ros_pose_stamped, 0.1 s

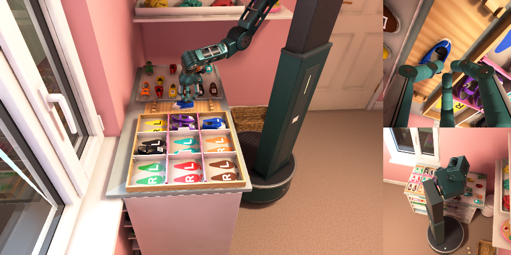R 183 438 82, 0 2 -100, -86 51 1, 14, tips 0 -15 152, 13 8 152, -13 8 152. Base. Camera -641 1050 758, 60 -46 -65, -61 -79 -1
pose: {position: {x: 0.1826, y: 0.4380, z: 0.0816}, orientation: {x: -0.494, y: 0.869, z: 0.006, w: 0.005}}
gripper: {position: 0.0141}
thumb: {thumb_x: 0.0000, thumb_y: -0.0154, thumb_z: 0.1525}
index: {index_x: 0.0133, index_y: 0.0077, index_z: 0.1522}
middle: {middle_x: -0.0133, middle_y: 0.0077, middle_z: 0.1523}
base: {forward: 0.0000, left: 0.0000, turn_left: 0.000}

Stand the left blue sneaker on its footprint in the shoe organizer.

pose: {position: {x: 0.1814, y: 0.4344, z: 0.0795}, orientation: {x: -0.516, y: 0.856, z: 0.000, w: -0.002}}
thumb: {thumb_x: 0.0000, thumb_y: -0.0156, thumb_z: 0.1518}
index: {index_x: 0.0137, index_y: 0.0076, index_z: 0.1523}
middle: {middle_x: -0.0136, middle_y: 0.0075, middle_z: 0.1521}
